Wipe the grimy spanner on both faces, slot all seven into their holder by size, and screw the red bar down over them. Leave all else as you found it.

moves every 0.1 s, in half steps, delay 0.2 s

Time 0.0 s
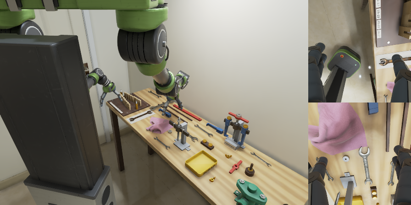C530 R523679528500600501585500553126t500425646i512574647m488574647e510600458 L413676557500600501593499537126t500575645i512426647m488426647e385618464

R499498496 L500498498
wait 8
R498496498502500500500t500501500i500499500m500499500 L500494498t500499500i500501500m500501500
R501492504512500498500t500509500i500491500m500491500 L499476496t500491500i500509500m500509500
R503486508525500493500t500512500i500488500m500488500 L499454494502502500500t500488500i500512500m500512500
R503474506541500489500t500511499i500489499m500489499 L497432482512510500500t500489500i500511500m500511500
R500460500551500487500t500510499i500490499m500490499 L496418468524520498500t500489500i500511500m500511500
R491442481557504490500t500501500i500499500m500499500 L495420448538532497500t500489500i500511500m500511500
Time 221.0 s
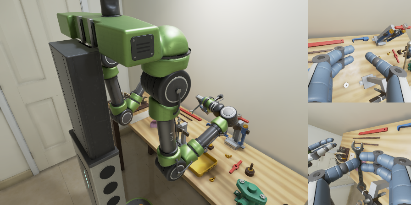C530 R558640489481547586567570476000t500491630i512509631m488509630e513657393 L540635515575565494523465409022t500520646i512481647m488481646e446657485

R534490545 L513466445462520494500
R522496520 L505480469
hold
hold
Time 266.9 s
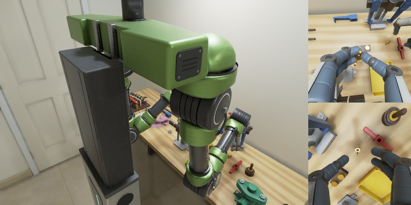C530 R598687448506600495480497402041t500471645i512529646m488530646e536656371 L560656477553580527545500411003t500511644i512494646m488488647e457658445

Rt500504499i500497500m500497500 L485450608516506473500
Rt500500501i500500501m500500501 L488460592512504478500
Rt500503500i500498500m500498500 L490468569509502482500
R498498498500500500500t500499500 L493480542506502489500
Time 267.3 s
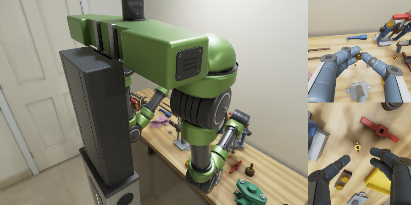C530 R597691449498600493471492405037t500473645i512528647m488528647e538655373 L558646498567567531542500409003t500511644i512494645m488488647e460658448

Rt500499500
Ri500499500m500499500 L499496504502500498500
hold
hold
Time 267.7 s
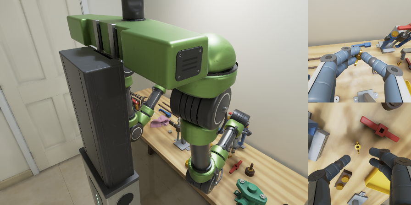C530 R597691449498600492471492405036t500473645i512526646m488526646e538655373 L557645502570564532541500409003t500511644i512494645m488488647e462658449

hold
hold
L499498496
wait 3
R502520498
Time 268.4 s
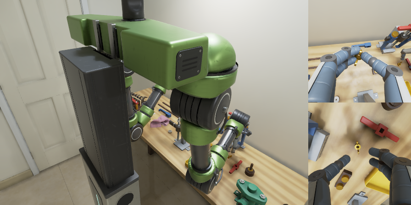C530 R597691449498600492471492405036t500473645i512526646m488526646e538655373 L557645502570564532541500409003t500511644i512494645m488488647e461658449

R502540498t500503500i500498500m500498500
R504558497t500502500
R502562500t500503500i500498500m500498500
R502558498t500499500i500501500m500501500
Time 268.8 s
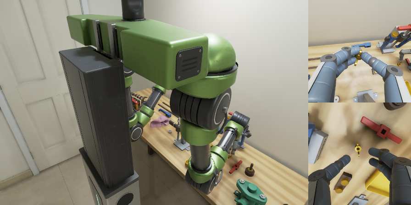C530 R598696449498600492471492405033t500474645i512525646m488525646e538655373 L557645502570564532541500409003t500511644i512494645m488488647e461658449

R500550498t500500501i500500501m500499500
R500532498t500499500
Ri500499500m500499500
hold
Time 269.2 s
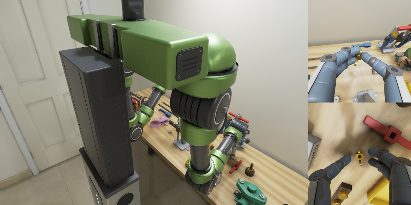C530 R598705449498600492471492405033t500474646i512525647m488524646e537656372 L557645502570564532541500409003t500511644i512494645m488488647e461658449

Rt500500501
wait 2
Rt500505500i500495500m500496500
R497504496t500506500
Ri500495500m500496500
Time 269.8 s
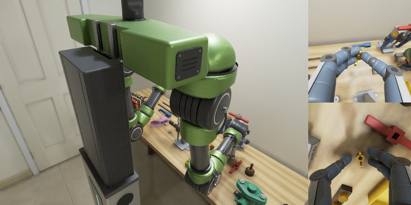C530 R598706449498600493471493404030t500476646i512523647m488523646e537656372 L557645502570564532541500409003t500511644i512494645m488488647e461658449

Rt500506500i500495500m500496500
Rt500506500i500495500m500496500
Rt500506500i500495500m500496500
Rt500505500i500495500m500496500
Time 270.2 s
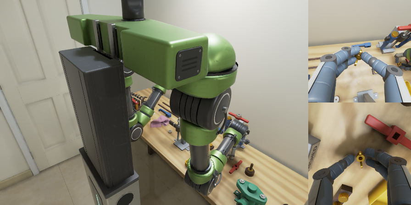C530 R598706449498600493471493404017t500483646i512516647m488518646e537656372 L557645502570564532541500409003t500511644i512494645m488488647e461658449

Rt500505500i500495500m500496500
Rt500505500i500495500m500496500
Rt500500499i500494500m500501500
Rt500506497i500495498m500496498
